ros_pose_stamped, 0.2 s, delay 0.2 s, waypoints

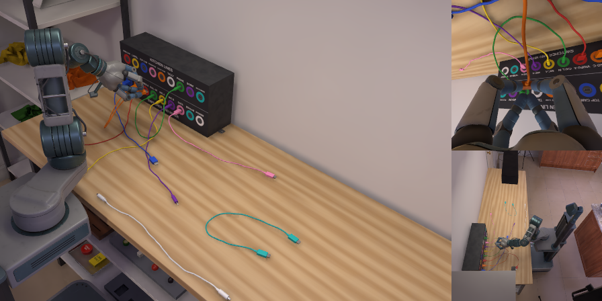R 596 170 189, 72 -31 -63, 69 48 54, 14, tips 0 -23 156, 24 0 157, 0 10 151, -9 0 151. Base. Camera -324 -940 1026, 63 48 -62, 64 -77 5
pose: {position: {x: 0.5960, y: 0.1702, z: 0.1886}, orientation: {x: 0.501, y: 0.750, z: 0.079, w: 0.424}}
gripper: {position: 0.0137}
thumb: {thumb_x: 0.0000, thumb_y: -0.0228, thumb_z: 0.1562}
index: {index_x: 0.0238, index_y: 0.0000, index_z: 0.1570}
middle: {middle_x: 0.0000, middle_y: 0.0099, middle_z: 0.1509}
ring: {ring_x: -0.0086, ring_y: 0.0000, ring_z: 0.1506}
base: {forward: 0.0000, left: 0.0000, turn_left: 0.000}

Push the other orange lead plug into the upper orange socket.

pose: {position: {x: 0.6496, y: 0.1985, z: 0.1871}, orientation: {x: 0.383, y: 0.817, z: 0.143, w: 0.407}}
gripper: {position: 0.0000}
thumb: {thumb_x: 0.0000, thumb_y: -0.0050, thumb_z: 0.1472}
index: {index_x: -0.0071, index_y: 0.0000, index_z: 0.1390}
middle: {middle_x: 0.0000, middle_y: -0.0046, middle_z: 0.1413}
ring: {ring_x: 0.0045, ring_y: 0.0000, ring_z: 0.1421}
base: {forward: 0.0002, left: 0.0000, turn_left: -0.001}
